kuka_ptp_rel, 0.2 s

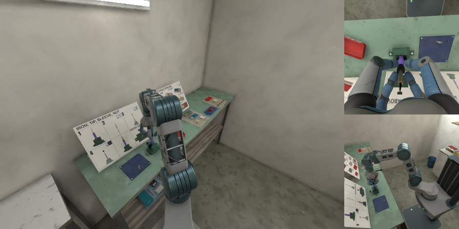R joints 47 -24 17 96 0 66 -69, 530 -278 150, 0 0 -100, 71 71 0, 28, tips 0 -24 157, 24 0 158, 0 23 157, -24 0 158. Torso joints 592. Base. Camera 0 98 734, 56 -61 -56, -74 -68 0

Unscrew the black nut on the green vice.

PTP_REL {A1 -3.17, A2 4.59, A3 -0.30, A4 0.41, A5 -0.38, A6 0.32, A7 22.16}
GRIP(28.4)
